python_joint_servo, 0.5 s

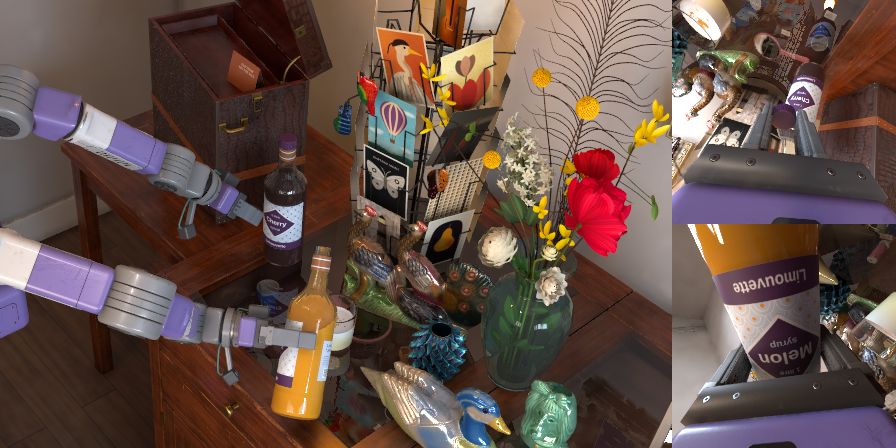R joints 60 74 30 100 -11 -92 -84, 516 -496 144, 67 -74 -1, 54 50 -67, 86. L joints -59 81 -38 70 -17 14 72, 595 -215 205, 68 -11 -72, -3 98 -18, 32. Torso joints 334. Camera -351 -1406 1450, 54 55 -64, 75 -66 7
right.servo_j([1.040, 1.295, 0.526, 1.741, -0.186, -1.603, -1.463])
right.gripper.move(0.086)
left.servo_j([-1.027, 1.419, -0.657, 1.213, -0.290, 0.243, 1.255])
left.gripper.move(0.032)
torso.move(0.334)

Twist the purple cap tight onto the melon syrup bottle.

right.servo_j([1.133, 1.289, 0.629, 1.932, -0.372, -1.590, -1.173])
right.gripper.move(0.079)
left.servo_j([-0.981, 1.082, -0.521, 1.346, -0.096, 0.545, 1.355])
left.gripper.move(0.024)
